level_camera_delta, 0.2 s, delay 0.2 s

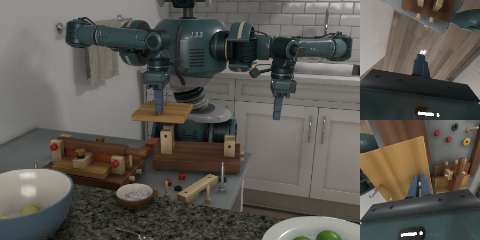R -68 352 1195, -1 100 0, -20 0 -98, 7. L 296 375 1177, -5 100 0, 13 1 99, 0. Base. Camera 543, 0 31 95, 100 1 0

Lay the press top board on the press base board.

R592500465501494498493 L523500506500500495501 B500500500
